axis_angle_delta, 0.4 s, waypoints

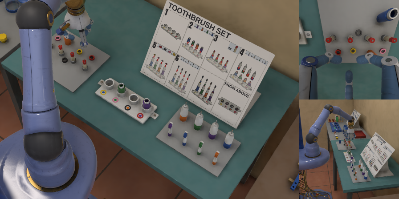R 504 270 942, -1 0 -100, 50 86 -1, 38, tips 0 -27 132, 23 14 132, -23 13 132. Base. Camera -285 -560 2186, 48 31 -82, 58 -81 4

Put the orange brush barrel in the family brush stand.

position: 1.3 8.3 -2.2; rotation: 0.78 -0.62 0.12 0.5; gripper: 3.8; thumb: 0.0 -0.1 0.0; index: -0.1 0.0 0.0; middle: 0.1 0.0 0.0
base: 0.0 0.0 0.0
